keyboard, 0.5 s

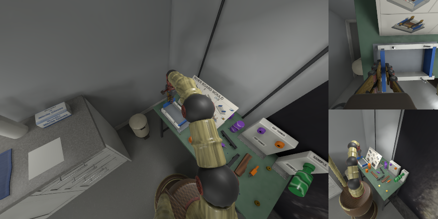R 56 767 588, 0 100 -1, 61 -1 -80, 11. Base. Camera 877, 0 84 55, 100 0 0

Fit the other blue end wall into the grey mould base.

> a1 f13 w1 x11
